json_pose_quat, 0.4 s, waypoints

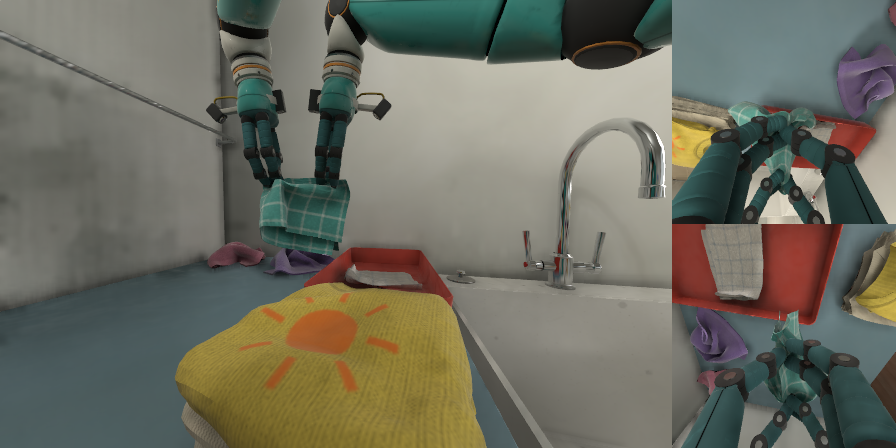R 579 -12 220, 15 13 -98, -98 13 -13, 0, tips 0 -6 146, 12 9 145, -12 7 148. L 586 82 220, 11 -15 -98, 99 -11 12, 0, tips 0 4 143, 12 -5 143, -12 -1 147. Base. Head -3 3. Camera 195 -5 161, 100 -5 -5, -5 -100 0
{"right": {"position": [0.579, -0.012, 0.220], "rotation": [0.099, -0.660, 0.745, -0.001], "gripper": 0.000, "thumb": [0.000, -0.006, 0.146], "index": [0.012, 0.009, 0.145], "middle": [-0.012, 0.007, 0.148]}, "left": {"position": [0.586, 0.082, 0.220], "rotation": [0.094, 0.746, 0.659, -0.011], "gripper": 0.000, "thumb": [0.000, 0.004, 0.143], "index": [0.012, -0.005, 0.143], "middle": [-0.012, -0.001, 0.147]}, "base": [0.000, 0.000, 0.000], "head": [-0.051, 0.050]}

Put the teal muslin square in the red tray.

{"right": {"position": [0.579, -0.013, 0.220], "rotation": [0.097, -0.660, 0.745, -0.002], "thumb": [0.000, 0.025, 0.125], "index": [0.012, -0.011, 0.135], "middle": [-0.012, -0.021, 0.133]}, "left": {"position": [0.586, 0.085, 0.220], "thumb": [0.000, -0.020, 0.127], "index": [0.012, 0.008, 0.136], "middle": [-0.012, 0.022, 0.132]}, "base": [-0.002, -0.004, -0.182], "head": [-0.049, 0.051]}
